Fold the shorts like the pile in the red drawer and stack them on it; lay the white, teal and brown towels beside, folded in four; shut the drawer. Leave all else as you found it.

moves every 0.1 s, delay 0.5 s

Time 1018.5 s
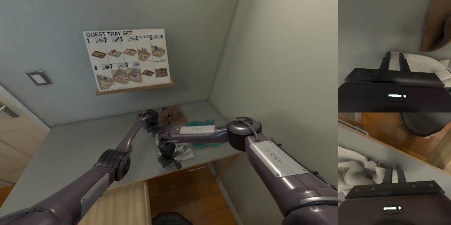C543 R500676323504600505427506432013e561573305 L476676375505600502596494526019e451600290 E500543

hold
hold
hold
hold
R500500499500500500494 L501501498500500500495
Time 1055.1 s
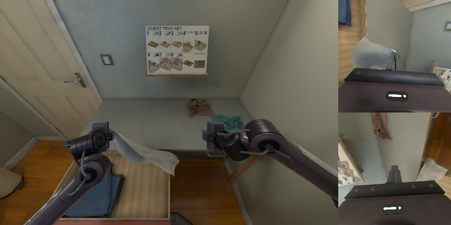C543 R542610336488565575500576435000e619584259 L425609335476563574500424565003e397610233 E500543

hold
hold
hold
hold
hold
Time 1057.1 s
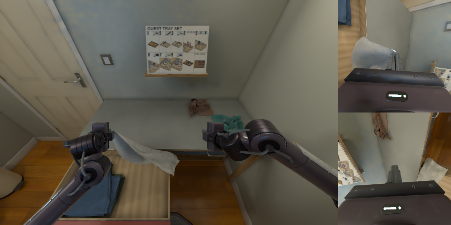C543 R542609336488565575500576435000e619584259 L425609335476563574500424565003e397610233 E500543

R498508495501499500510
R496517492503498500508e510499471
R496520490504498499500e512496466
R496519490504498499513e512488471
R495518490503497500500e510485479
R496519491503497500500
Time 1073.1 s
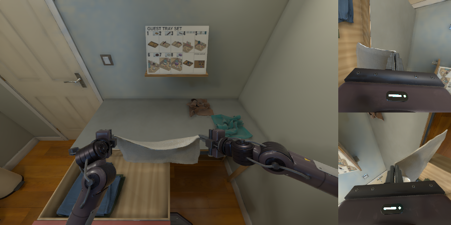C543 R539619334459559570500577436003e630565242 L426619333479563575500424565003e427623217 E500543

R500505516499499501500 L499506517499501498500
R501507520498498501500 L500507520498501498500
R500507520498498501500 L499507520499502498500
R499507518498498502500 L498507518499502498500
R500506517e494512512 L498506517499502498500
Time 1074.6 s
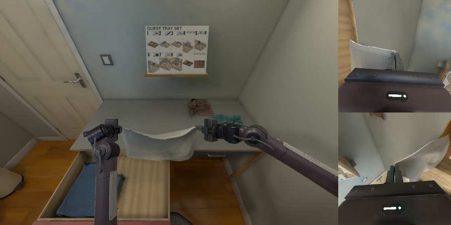C543 R539628357451560563501573431003e622581254 L426628356489569572499428569003e455626237 E500543

R500509513498499501500 L499509514498501498500e496498516
R500508514498499501500 L499508514499501498500e497497516
R499509514498499501500 L499509514499502498500
R499508514498499502500 L499509513498502498500
R499509513498499502500 L500509513498502498500
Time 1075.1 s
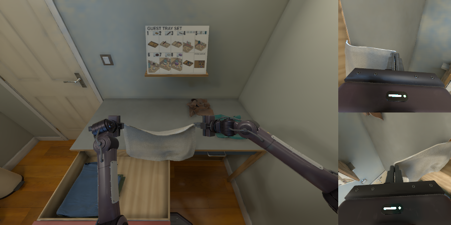C543 R539633366448561560501570429003e617586261 L426633366494571570499430571003e456625245 E500543

R500509513498499501500 L499509514498502498500e492496516
R500509513498499501500 L499509514498501498500
R499508514499499501500 L498509513498501498500
R499508514498499501500 L499508513498502498500
R500507513498499501500 L499507513498502498500
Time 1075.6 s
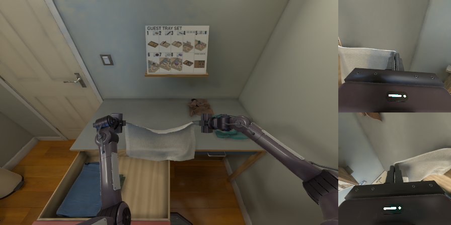C543 R540638374445562556500567426003e612589267 L425638374499573568499432573003e455623253 E500543

R500504507 L499504507
L500501501
R500499498500500500500
hold
hold
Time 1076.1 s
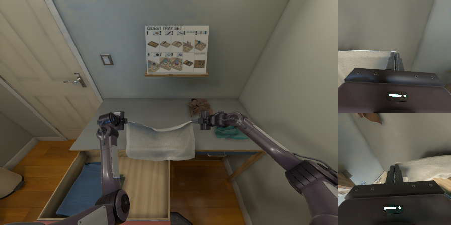C543 R539643383442562552500565424003e605590275 L425643382504576565499435576003e453620262 E500543

hold
hold
hold
R499498499
hold
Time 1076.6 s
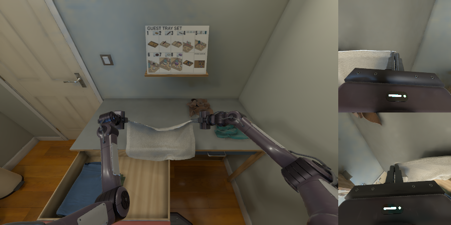C543 R539644384441562552501564423003e603590277 L425644383505576564499436576003e452619264 E500543

hold
hold
hold
hold
hold
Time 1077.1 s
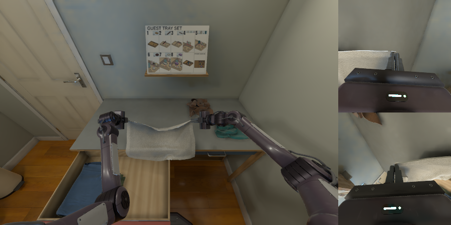C543 R539644384441562552501564423003e603590277 L425644383505576564499436577003e452619264 E500543

hold
hold
hold
hold
hold
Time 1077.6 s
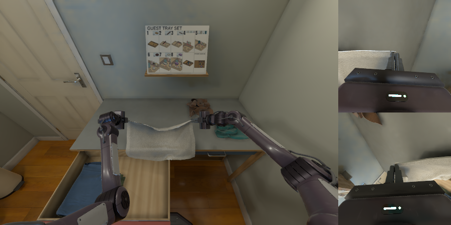C543 R539644384441562552501564423003e603590277 L425644383505576564499436577003e452619264 E500543

hold
R500501504501500500500 L499502505501500500500
R500504510502500500500 L499504511502500500500
R499505513503500500500 L499505513503500500500
R500505513503500500500 L499505513503500500500
R500505513503500500500 L499505513503500500500
R500504512503500500500 L499504512503500500500
R500504512503501500500 L500504512503500500500
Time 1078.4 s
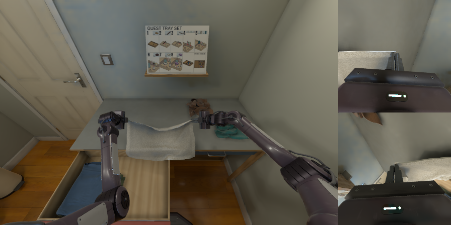C543 R539645385441562552501565424003e603590278 L425645385505576565499435576003e452619265 E500543

R500504512502501500500 L500505512503500500500
R500504512502500500500 L499505513503500500500
R500503512503500500500 L499504512
R500502506 L500502506501500500500
hold
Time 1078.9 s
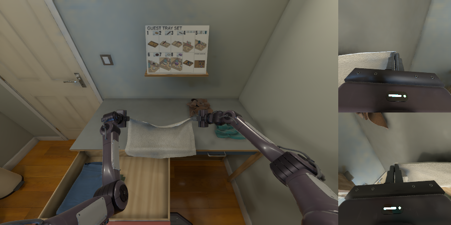C543 R539648393441559555501569428003e597591282 L425648392505572569500431573003e450617268 E500543

L500498498501500500500
hold
hold
hold
R499499499
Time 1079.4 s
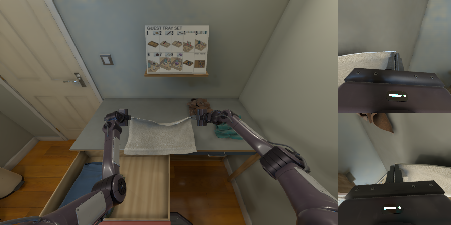C543 R540651399441556558500572430003e591590286 L425651399505570571500429570003e448615272 E500543

hold
hold
hold
hold
hold
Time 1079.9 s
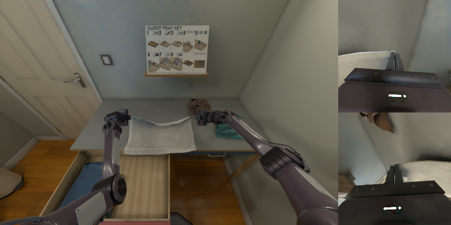C543 R540651399441556558500572430003e591590286 L425651399505569572500428569003e448615272 E500543

hold
R500498493500500501500 L500496490e505501497
R500496488499500501500 L500493481499500500500e508505491
R501495485499500500500 L501492478498500500500
R501495485498500500500 L501492479
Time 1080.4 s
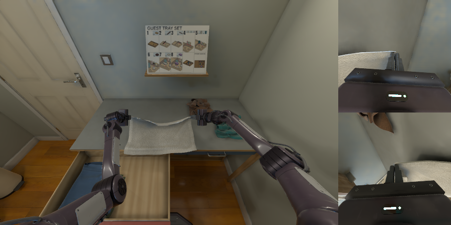C543 R540651400441556558500572430003e591590286 L425650399505569572500428569003e448615272 E500543

R500495487 L501493480498500500500
R499497487498499500500 L500494481
R500497486 L500494481499500499500
R501495485499500500500 L500495481499500499500
R500495484 L501494481499500500500e498505489
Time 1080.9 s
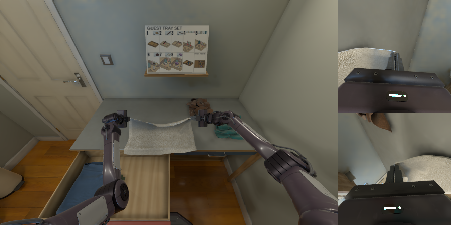C543 R540650396441557557500571430003e595591283 L425648393505570571500429570003e451617268 E500543

R500495485499500500500 L501494482e496505489
R500496485 L500495482499500500500e497504489
R500496485 L500496482e497504489
R500499483 L500499481e500504488
R500501482 L500503480e501504486
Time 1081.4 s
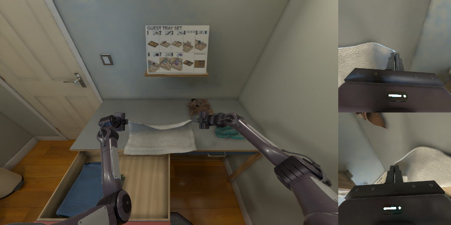C543 R540648389440558555500569428003e601592278 L426645382505572569499431572003e455620260 E500543

R500503482 L500504479e498504485
R500504482 L500504479e499503485
R500504482 L499505480e500503485
R500504482 L500506480e498503485
R500506483 L500508481e499502484
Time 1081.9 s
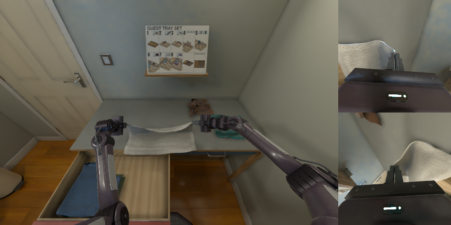C543 R541646381441559555500568427003e606592272 L426643373505573568500432573003e454623252 E500543

R500508484 L500510483e501501485
R499510485 L500512484e497502483
R499510485501500500500 L500513483501500500500e492502481
R500510485 L500512483e495501481
R500508486501500500500 L500511484e500500485
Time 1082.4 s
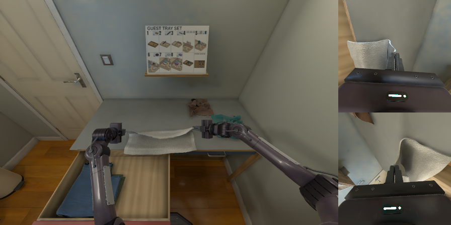C543 R541649371441559555500568427003e611593264 L427646362505573568500432573003e454625242 E500543

R499504491 L500506490e501500492
L500502496e500500499
R500500500 Le499500502
hold
hold
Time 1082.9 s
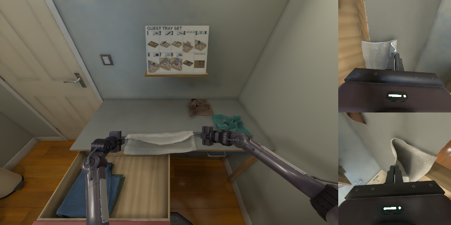C543 R541655363441558555500569428003e613593258 L427653353505572569500431572003e453626231 E500543

hold
hold
hold
hold
hold
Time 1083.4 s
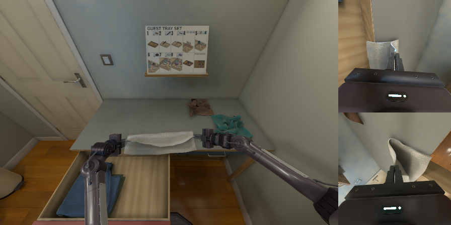C543 R541656361440558556500569428003e614593257 L427655350505572569500431572003e454626229 E500543

R499505495 L499506495501500499500
R499510491501500500500 L500512491
R500512490 L500515489501500500500
R500512490 L499514490
R500513490 L499514490501500500500
R499513491501501500500 L500514491
R499512493 L500514492
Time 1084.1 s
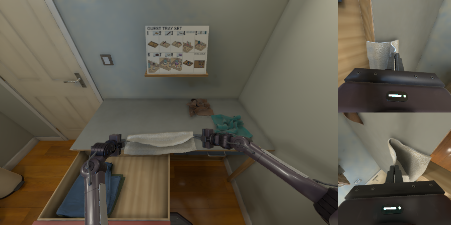C543 R541657361440558556500569428003e614594257 L427656350505572569499430572003e454626228 E500543

R500511495 L500512494
R500511496 L499512496
R500511496 L499512497
R499510496 L500512496e502500499
R500510496 L500511496e503500499
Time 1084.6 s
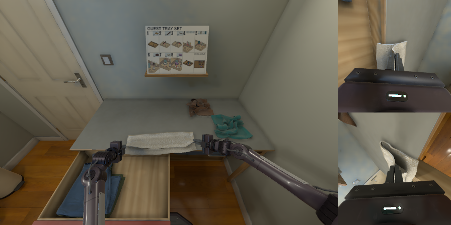C543 R542665356441557557500570429003e614596254 L428664345505571571500429571003e454625222 E500543

R500506497 L499507497
hold
hold
hold
L500499500
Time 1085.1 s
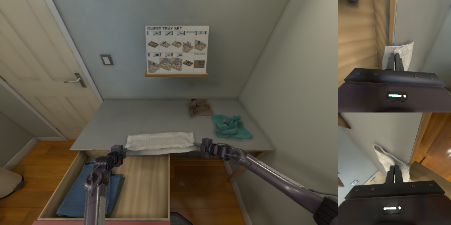C543 R542671354441557557500571429003e612598253 L428671343505571570500429571003e454625220 E500543

hold
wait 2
R499498496 L499498497
R500496493500499500500 L499496495
R500495492 L499496493
R500495492500499500500 L499497493
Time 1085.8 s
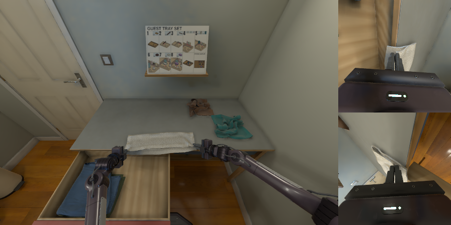C543 R542673354441557557500571429003e612598253 L428673342505571571500429571003e454625220 E500543

R499495492500499501500 L499496494501500500500
R500495492500499501500 L499496495
R500495492 L499497495
R499495492500499500500 L499496494e494499495
R500496492 L499496494e490499493
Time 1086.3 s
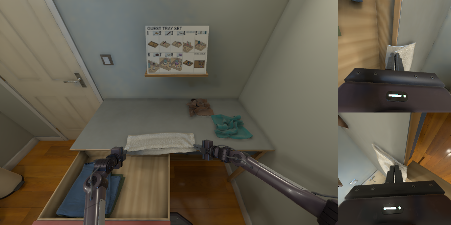C543 R542671351440557556501571429003e613597251 L427672340505571571500429571003e454625218 E500543

R500496493500499501500 L499497494e491500494
R499497495 L499498496e495500497
hold
hold
hold
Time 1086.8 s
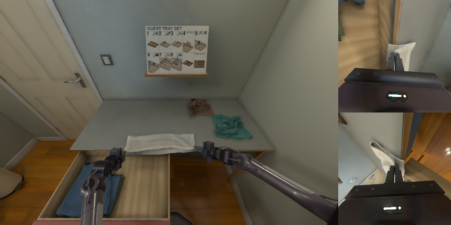C543 R542669347439556555501571429003e616595249 L427670338505570571500429570003e454624215 E500543

hold
R500503500 L499504499
R500507501 L499508500
R500509501500501500500 L499510501499500500500
R500508502 L499509501
L499505500
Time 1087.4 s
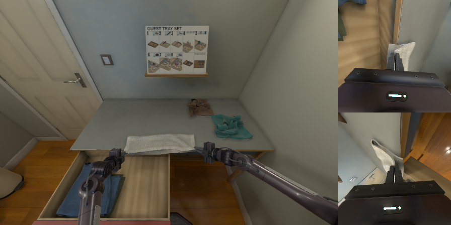C543 R542669345438556555501571429003e617594248 L427669337505570571500429570003e451624213 E500543

hold
L500500499
hold
R499500499
hold
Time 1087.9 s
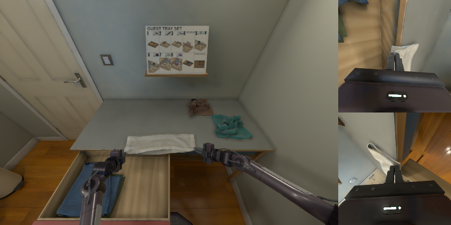C543 R543673347438556555500571429003e615596249 L427674338505571570500430571003e451624214 E500543

hold
hold
hold
R499500499500500500522 L499499499500500500522
hold
L500500499
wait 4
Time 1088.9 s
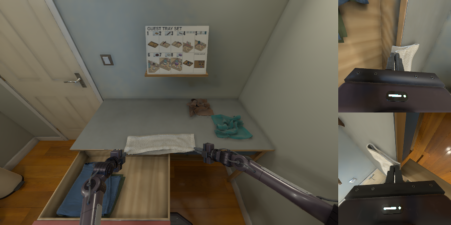C543 R542673347438556555500571429003e615596249 L427674338505571570500430571003e450624214 E500543

hold
L499499499
hold
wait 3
R500498499
hold
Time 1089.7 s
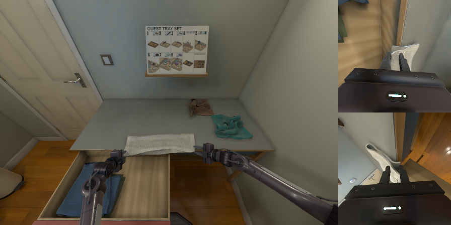C543 R542673346438556555500570429025e615597249 L427674338505571570500430571025e450624214 E500543

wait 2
R505495493 L499494492
R511491488 L498489486
R514489486 L499486483
R513489487500501500500 L499487483
R511493491496506500500 L498490489e506497493
R508496494492512501503 L498493495
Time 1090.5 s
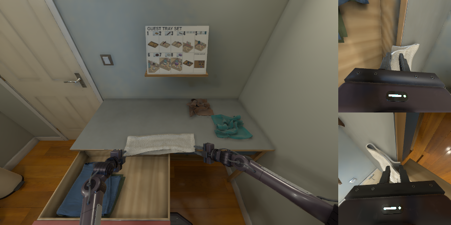C543 R543673346438556555500570429025e615596249 L427674337505571570500430571025e450624214 E500543

R507497496491514501500 L498495497500499500500
R507497495491514500500 L498496497
R507496495491514501500 L499495496
R507497493490515501505 L499494496500500500503
R507497494491515501500 L499495496
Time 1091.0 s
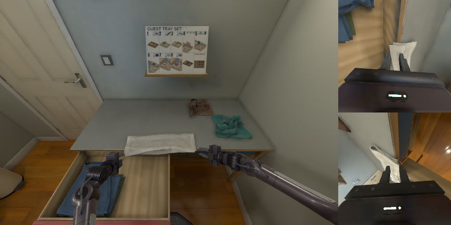C543 R550668341442558557495567426025e620589244 L427667330505571570500430571025e452622208 E500543

R507497494491514501500 L499495496501500501500
R507497494490514501500 L498495496
R507497494490514500500 L498495496500499500500
R507497494491514500500 L498495496
R506496494491514501504 L499495496
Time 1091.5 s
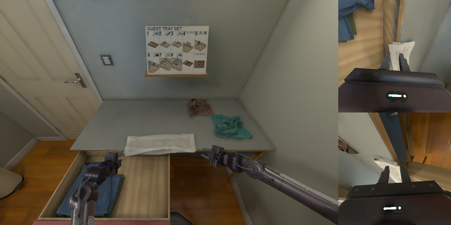C543 R554667338458568560472553420030e623586241 L426665329504571570499430571025e453622207 E500543

R507497493491514501500 L499494496
R506497493490514501505 L499494497
R506497493490515501500e498502508 L498495496500500501500
R507497493491515501500 L498495496500500501503e494499495
R507497493490514501500 L499495496e494499495
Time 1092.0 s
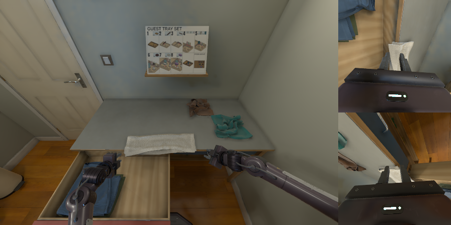C543 R558665335473578556449538422030e623585240 L426662327503571571499429571028e454621205 E500543

R506496492490514501503 L499495496e498499497
R506496493490514500500 L499495496500499500500e501500498
R506497492490514500500 L499495496
R506496493491515501500 L499494497
R506496492491515501500 L498494496
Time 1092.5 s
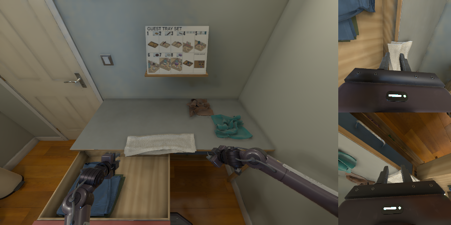C543 R563664331485587547428523434035e623585243 L425659325502571571500429571028e453620203 E500543

R505497491490514501500 L498495496
R505496492490514501504e493503517 L499495496
R505496492490514501500e495497519 L499495496500499501500
R506496492490515501505e497493520 L499495496500499501503
R505496492490514501500e502484521 L499495496
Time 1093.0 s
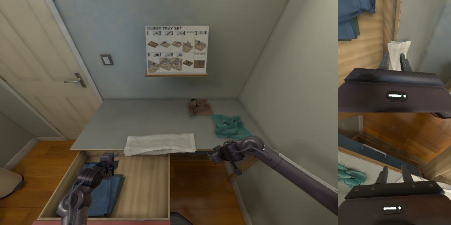C543 R567662328495594532412511454038e620589248 L425656323501571571499429571031e453619201 E500543

R505496492490514501500e505475523 L498495496
R505496492491515500500e505472521 L498495496
R505496492491514500500e503475518 L499495496
R503497495494508501500e501486510 L499496497
R501498497e500496503
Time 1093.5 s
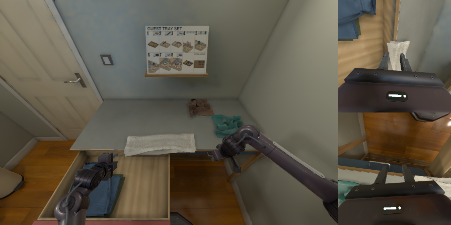C543 R570660324499599515402503478043e617590257 L425654322500571571499429571031e454618200 E500543

R499499498500500500500 L499500499501500500500
R499499499
hold
hold
hold
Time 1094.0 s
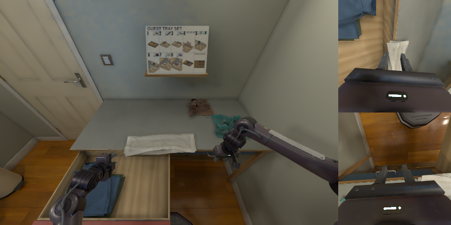C543 R573659320500600500400500500043e619577266 L425651320500571571499429571034e454618199 E500543

Le491500498
Le485500495
L499499499
hold
hold
hold
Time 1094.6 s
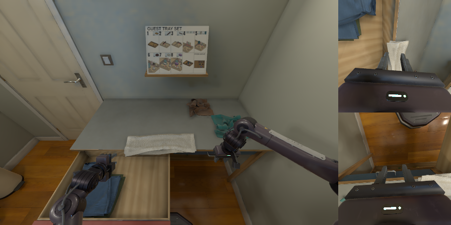C543 R572659320500600500400500499043e619577266 L425652320500570571499429570034e454618199 E500543

B503503500
B511511500
B521521501
B530530501
B537536501
B541540501
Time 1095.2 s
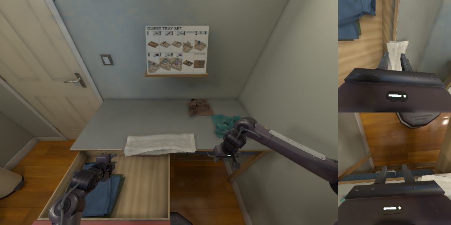C543 R572659320500600500400500499043e619577266 L425651320500570571499429570034e450618197 E500543

B542542501
B541542501
B538538501
B533532501
B526525501
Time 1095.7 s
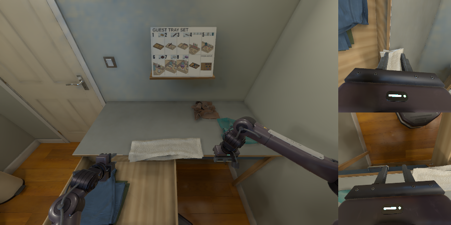C543 R572659321500600501400500499043e618577267 L424652321500570571499429570034e449618198 E500543

B517517501
B508508500
hold
hold
hold
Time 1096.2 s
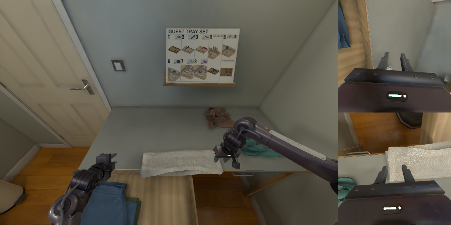C543 R573659320500600500400500499043e620577265 L425652320500570571499429570034e451617196 E500543

hold
hold
hold
hold
hold
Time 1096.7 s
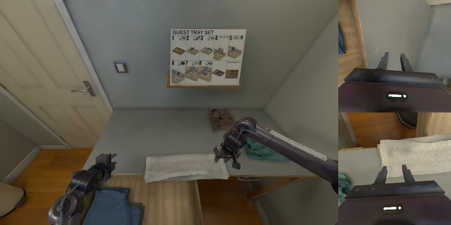C543 R573659320500600501400500499043e619577266 L425651320500570571499429570034e450617197 E500543

hold
R508507500500500502503e504496496
R516514501500500505500e507491492
R520516502500501506500
R520514501500501505500
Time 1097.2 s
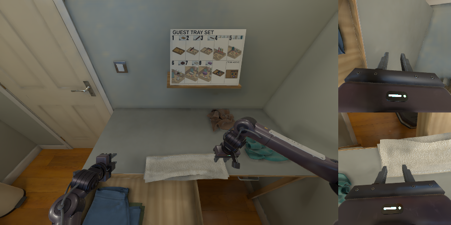C543 R572659320500600500400500499043e619577266 L425651320500570571499429570034e450618197 E500543

R512509500500500503500
hold
hold
hold
hold
